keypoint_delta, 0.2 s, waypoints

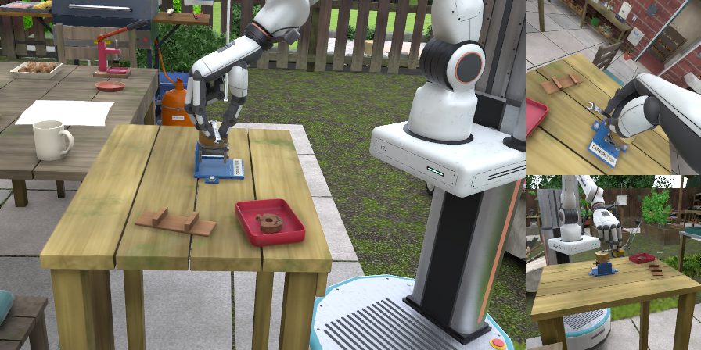R -76 358 1036, -2 100 -7, -98 -4 -21, 7, tips 21 51 177, 34 79 177, 9 79 178, -14 61 80, -31 60 72. Base. Camera 477, 2 40 91, 100 -6 0

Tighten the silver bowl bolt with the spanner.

R495500499493499498505499503t501509498i499496499m499496498r499500499l501499500 B500500500
